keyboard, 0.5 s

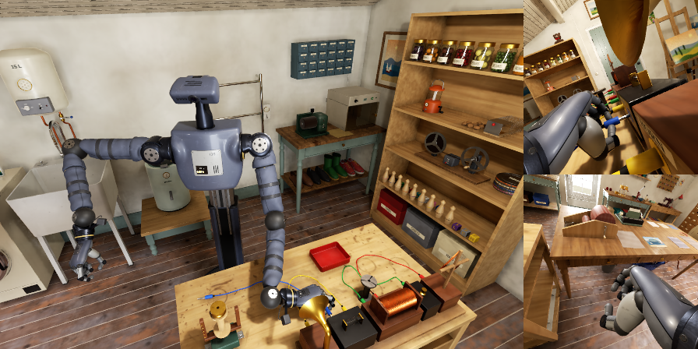R -645 797 669, 35 93 -9, -24 0 -97, 14, tips 17 26 106, 18 67 108, 6 44 74, -10 40 66, -21 39 60. L 207 908 575, 67 74 -12, -73 62 -28, 2, tips 18 -34 106, 18 -57 108, 7 -45 62, -10 -43 56, -22 -42 51. Base. Camera 1798, -2 50 86, 100 4 0

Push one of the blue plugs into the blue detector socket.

L> d5 r1 s14 x2 thumb 1 -8 -4 index 2 8 -5 ring -1 0 1
